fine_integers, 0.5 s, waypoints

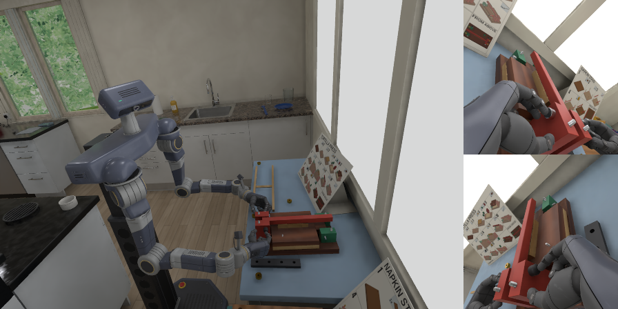R 517 -83 112, -2 99 -17, 97 -3 -24, 17, tips 15 25 124, 14 71 126, 6 43 74, -10 41 66, -21 39 60. L 510 69 99, 10 -99 -13, -99 -10 0, 30, tips 15 -24 124, 24 -68 125, 6 -70 125, -10 -40 66, -21 -39 60. Base. Camera 615 -906 887, -18 88 -43, 98 14 -13
51691,-8310,11197,-14435,-11425,-9428,1738,1483,2457,12439,1438,7072,12567,650,4318,7399,-972,4060,6627,-2144,3911,5976,50950,6919,9854,13876,-12528,12093,2962,1502,-2413,12444,2374,-6792,12506,639,-6957,12527,-987,-4009,6593,-2105,-3883,5981,0,0,0

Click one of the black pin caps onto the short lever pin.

50502,-5651,10997,-14146,-11570,-9112,1487,1551,2452,12435,1538,6472,12467,640,4423,7413,-973,4065,6641,-2080,3948,5929,50329,4203,9654,13622,-12816,11841,3108,1501,-2451,12396,2406,-7267,12634,636,-6976,12525,-995,-4064,6525,-2075,-3878,5988,-5,10,-1
